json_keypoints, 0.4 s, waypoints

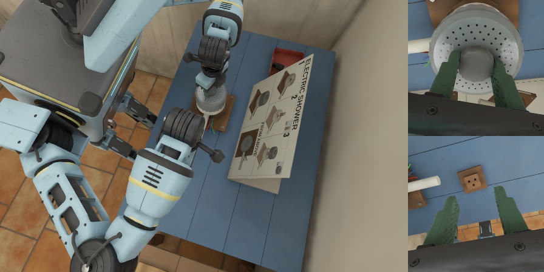R 393 -145 237, 0 -1 -100, 0 -100 1, 44. L 372 123 158, -1 -1 -100, 35 94 -1, 38. Base. Camera 499 -315 920, -12 32 -94, 95 31 -1
{"right": {"points": [393.1, -144.1, 357.1, 393.4, -112.9, 236.9, 393.4, -176.6, 237.2]}, "left": {"points": [373.3, 123.6, 277.7, 382.2, 150.0, 157.4, 362.1, 95.7, 157.9]}, "base": [0.0, 0.0, 0.000]}

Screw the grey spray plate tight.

{"right": {"points": [392.9, -143.7, 357.4, 393.2, -112.5, 237.3, 393.3, -176.2, 237.6]}, "left": {"points": [372.6, 124.8, 277.6, 389.5, 139.7, 157.3, 353.7, 107.7, 157.9]}, "base": [-0.2, -0.1, 0.000]}
